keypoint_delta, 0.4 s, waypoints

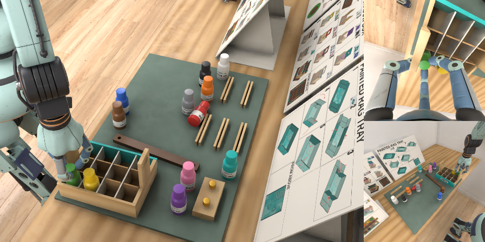R -235 724 557, 0 100 -1, 88 -1 -47, 21, tips 0 -19 146, 16 9 145, -15 9 146. Base. Camera 821, 1 72 70, 100 -2 0

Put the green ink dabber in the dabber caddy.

R500503501494500504506500497t500496500i503502500m497501500 B500500500
